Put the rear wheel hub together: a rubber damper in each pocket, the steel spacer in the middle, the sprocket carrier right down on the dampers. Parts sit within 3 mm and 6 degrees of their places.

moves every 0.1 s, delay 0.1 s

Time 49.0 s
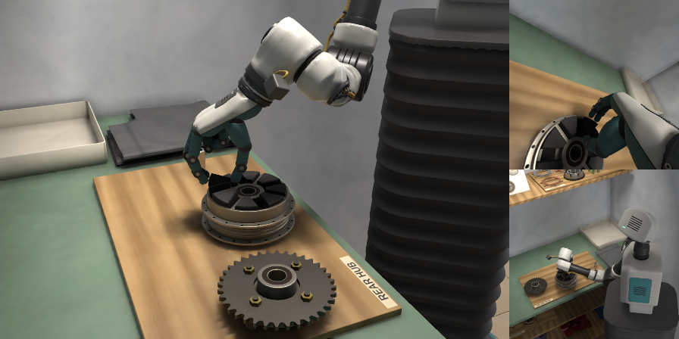C525 R486590437500600500400500502034t516521624i524571625m507570625r490543556l478542551e546569505

R502493500500480500500i500501500r500498506l501498505
R502497499500471500500m499501500r500499504l500499504
R501498499500467500500r500497504l501498504
R502498499500465500500r500498503l501498503
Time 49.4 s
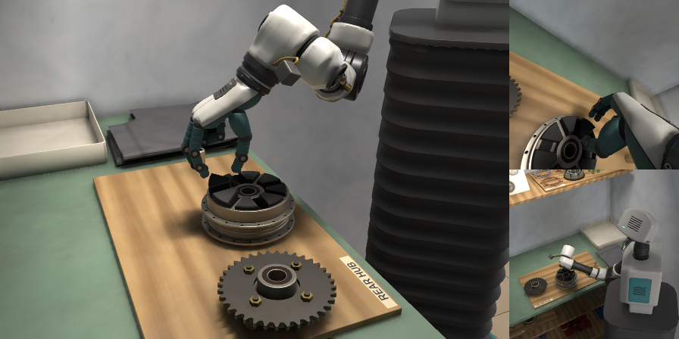C525 R486587437500600500402500479035t516521624i524571625m507571625r490541561l479540555e543569509

R502498498499465500500r500499503l501499503
R502498498499465500500r500500502
R502498498500465500500r500500502
R501498498500465500500r500500502l500500501
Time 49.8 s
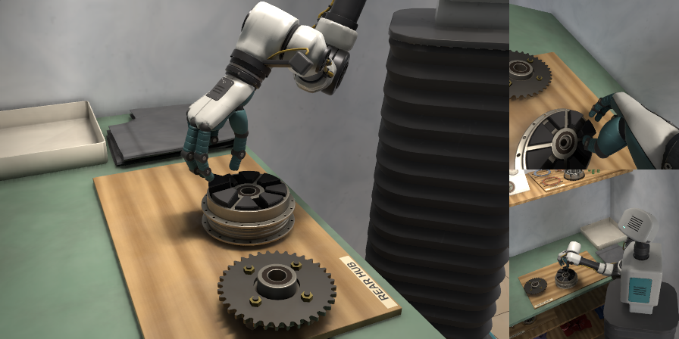C525 R486587436500600500422500437036t516521624i524572625m506572625r490539564l479538558e534569520

R501499498500465500500r500501501
R501499498499465500500r500501501
R502498498499465500500l500501501
R502498497500466499500
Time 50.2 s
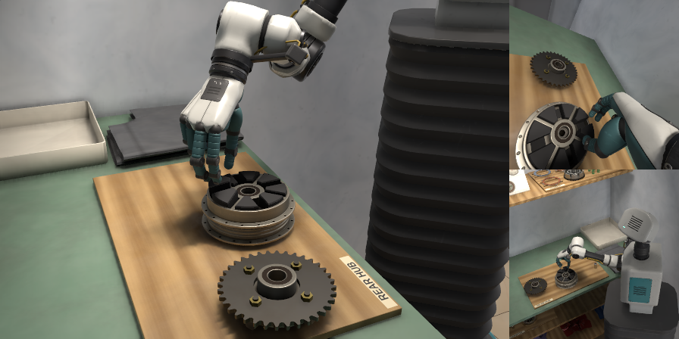C525 R487587435500600500460500408036t516521624i524572625m506572625r490540565l479538559e522563529

R502498497500465499500
R501498497500465500500
R501499498500465500500
R501499498500467500500
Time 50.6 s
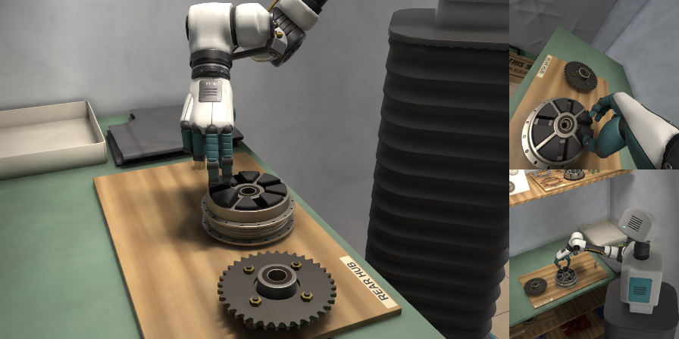C525 R487587434500600500506500400036t516521624i524572625m506572625r490540566l479539560e512556531

R502501498500474499500
R501502499499484500500
R502506500500493500500
R501508501
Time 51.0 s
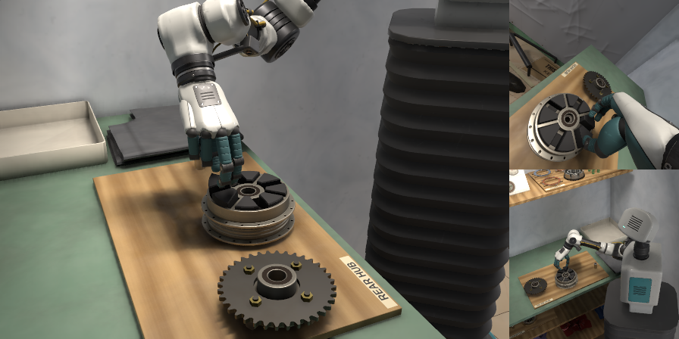C525 R487588433500600500541500409036t516521624i524572625m506572625r490540566l479539560e509553525

R502511501
R501516501t499501501
R501520500500500499500
R501522500
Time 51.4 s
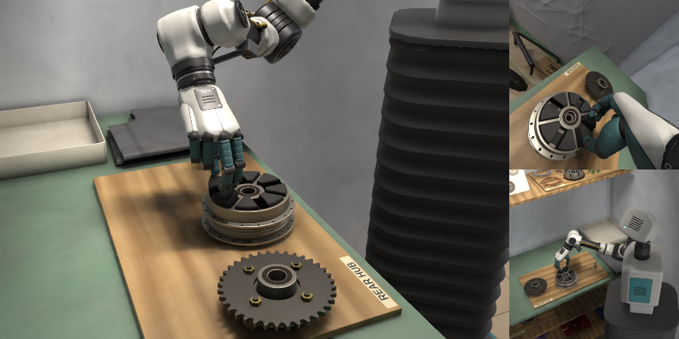C525 R487590433499600500543500410035t515521623i524572625m506572625r490540566l479539560e510553524

R500516499
R499514500t500506499i499498500m500499501r500500499l500500499
R500514501t500511498i499496500m500497500r500500497l500500497
R500515500t500510498m500498500l501500497
